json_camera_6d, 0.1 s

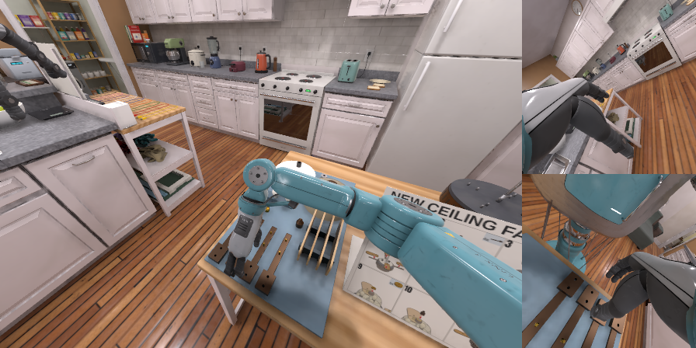R -32 210 442, 3 74 67, -50 60 -63, 64, tips 15 7 125, 21 86 125, 4 86 125. L -393 -148 306, -1 52 86, 5 86 -51, 96, tips 15 12 123, 21 -106 124, 4 -106 125. Base. Head 0 39. Camera 544, 0 -78 -63
{"right": {"position": [-0.032, 0.210, 0.442], "rotation": [0.868, 0.314, -0.385, -0.496, 0.598, -0.630], "gripper": 0.064, "thumb": [0.015, 0.007, 0.125], "index": [0.021, 0.086, 0.125], "middle": [0.004, 0.086, 0.125]}, "left": {"position": [-0.393, -0.148, 0.306], "rotation": [0.998, -0.040, 0.039, 0.054, 0.856, -0.515], "gripper": 0.096, "thumb": [0.015, 0.012, 0.123], "index": [0.021, -0.106, 0.124], "middle": [0.004, -0.106, 0.125]}, "base": [0.000, 0.000, 0.000], "head": [0.000, 0.681]}

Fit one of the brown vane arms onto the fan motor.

{"right": {"position": [-0.032, 0.220, 0.450], "rotation": [0.868, 0.316, -0.385, -0.496, 0.598, -0.629], "gripper": 0.065, "thumb": [0.015, 0.007, 0.125], "index": [0.021, 0.086, 0.126], "middle": [0.004, 0.087, 0.125]}, "left": {"position": [-0.394, -0.148, 0.306], "rotation": [0.998, -0.040, 0.039, 0.054, 0.856, -0.515], "gripper": 0.096, "thumb": [0.015, 0.012, 0.123], "index": [0.021, -0.106, 0.124], "middle": [0.004, -0.106, 0.125]}, "base": [0.000, 0.000, 0.000], "head": [-0.001, 0.682]}
